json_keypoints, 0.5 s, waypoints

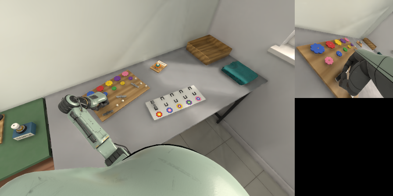R 393 484 23, 8 -1 -100, 99 -14 8, 0, tips 22 45 128, 25 65 130, 8 53 85, -13 48 75. Base. Head 24 54. Camera 97 30 740, 54 24 -81, 41 -91 0
{"arm": {"points": [383.2, 485.3, 142.5, 382.9, 485.3, 22.0, 402.6, 482.4, 23.6], "thumb": [22.3, 45.2, 127.8], "index": [25.3, 64.9, 130.0], "middle": [8.2, 52.8, 84.6], "ring": [-13.5, 48.2, 75.4]}, "base": [0.0, 0.0, 0.000], "head": [0.420, 0.944]}

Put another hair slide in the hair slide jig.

{"arm": {"points": [399.5, 456.4, 172.0, 399.3, 456.7, 51.6, 419.2, 455.5, 53.2], "thumb": [23.3, 50.7, 125.1], "index": [26.2, 59.7, 127.1], "middle": [8.2, 52.9, 77.7], "ring": [-13.4, 49.4, 69.4]}}
